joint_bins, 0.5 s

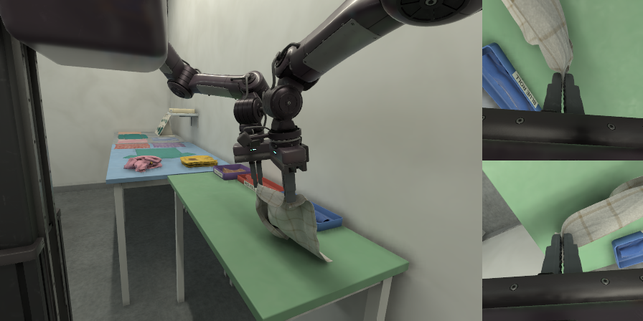R joints 68 25 -96 104 -77 -33 4, 400 -54 174, 18 -1 -98, 29 95 5, 3. L joints 48 38 -74 104 -79 -44 28, 412 117 154, 18 0 -98, -86 48 -16, 3. Torso joints 872. Base. Camera 70 -486 365, 42 88 -21, 91 -42 3

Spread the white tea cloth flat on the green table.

176 123 104 131 141 152 143 12 168 131 105 132 133 143 159 11 127 128 128 128
